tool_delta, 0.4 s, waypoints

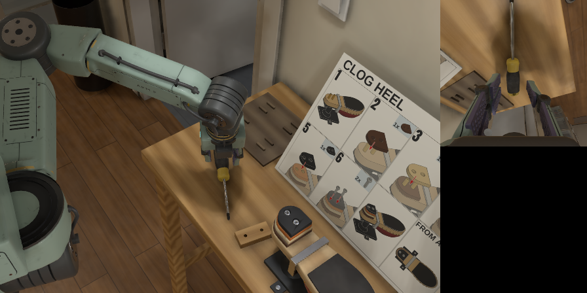R 5 820 695, 0 94 33, -100 2 -8, 46. Base. Camera 1691, 0 75 66, 100 0 0

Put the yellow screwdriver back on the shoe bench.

R508531420515513497500
